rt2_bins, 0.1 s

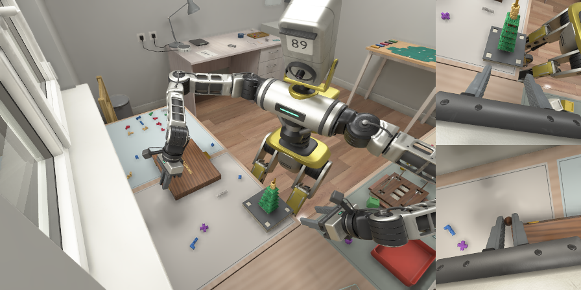R 535 -223 121, 37 -8 -93, -21 -98 0, 14. L 307 233 157, -14 -69 -71, -98 20 0, 60. Base. Camera 763 273 759, -54 -52 -66, -69 72 0

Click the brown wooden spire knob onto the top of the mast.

0 118 141 136 128 128 143 236 128 128 128 128 128 128 116 128 128 128
